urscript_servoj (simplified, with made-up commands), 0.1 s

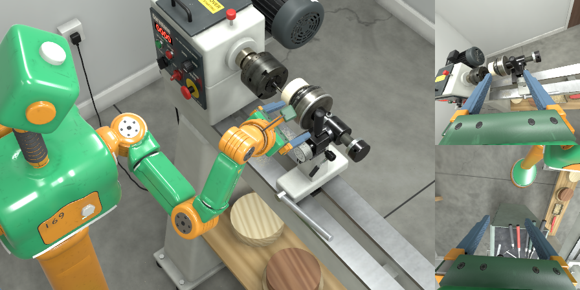R joints -6 143 39 83 144 -113 27, 273 -234 1307, 0 0 -100, 0 100 0, 80. L joints 71 0 28 107 84 98 -18, 250 465 1257, -25 79 -56, 93 4 -36, 72. Torso joints 901. Camera 927 -169 2422, -50 33 -80, 60 80 -4
right: servoj([-0.1021, 2.4898, 0.6794, 1.4440, 2.5210, -1.9783, 0.4745])
right: rq_move(0)
left: servoj([1.2349, -0.0010, 0.4867, 1.8758, 1.4735, 1.7187, -0.3118])
left: rq_move(26)
set_torso([0.901])

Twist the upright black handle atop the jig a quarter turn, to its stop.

right: servoj([-0.1046, 2.4935, 0.6805, 1.4347, 2.5213, -1.9832, 0.4709])
left: servoj([1.3607, 0.0445, 0.6112, 1.7552, 1.4787, 1.7041, -0.2011])
set_torso([0.900])
